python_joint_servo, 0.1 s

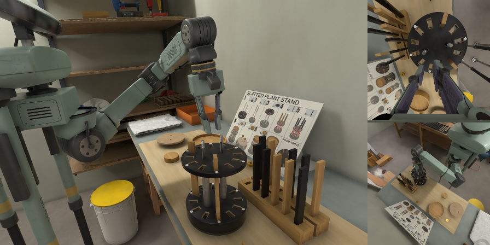R joints -34 115 63 104 62 105 15, 611 -180 1077, 9 -2 -100, -99 8 -9, 21. Torso joints 611. Base. Camera 398 -700 1272, 23 92 -31, 96 -27 -9
arm.servo_j([-0.602, 2.010, 1.097, 1.819, 1.088, 1.834, 0.264])
arm.gripper.move(0.021)
torso.move(0.611)
base.move(0.000, 0.000, 0.000)

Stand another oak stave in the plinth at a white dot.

arm.servo_j([-0.651, 2.041, 1.126, 1.848, 1.177, 1.751, 0.040])
